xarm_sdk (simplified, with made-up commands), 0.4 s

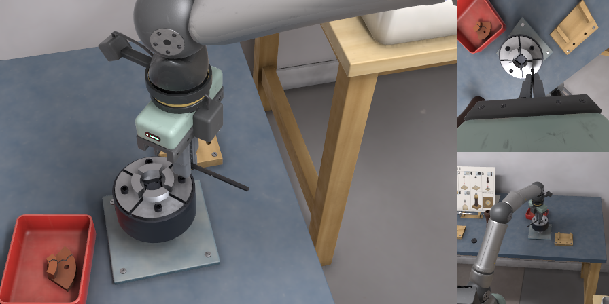R 562 -246 143, 0 -1 -100, -67 -74 1, 4. Camera 638 256 768, -16 -62 -77, -97 24 1
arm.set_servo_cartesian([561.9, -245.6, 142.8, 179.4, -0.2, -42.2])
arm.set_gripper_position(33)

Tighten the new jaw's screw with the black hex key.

arm.set_servo_cartesian([561.9, -245.7, 138.3, 179.4, -0.1, -42.4])
arm.set_gripper_position(0)
